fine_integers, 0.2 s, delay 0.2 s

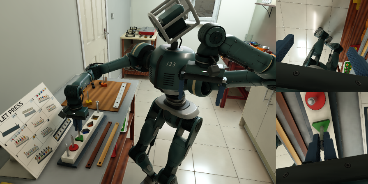R 557 -144 116, 0 1 -100, 59 -81 -1, 9. L 336 351 424, 0 0 -100, 50 -86 0, 110. Base. Camera 874 622 740, -61 -64 -47, -74 68 3
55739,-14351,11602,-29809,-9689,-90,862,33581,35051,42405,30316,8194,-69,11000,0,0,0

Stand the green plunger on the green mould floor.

55730,-14369,11328,-29810,-9693,-90,0,33560,35071,42418,30317,8194,-67,11000,-13,-3,-1
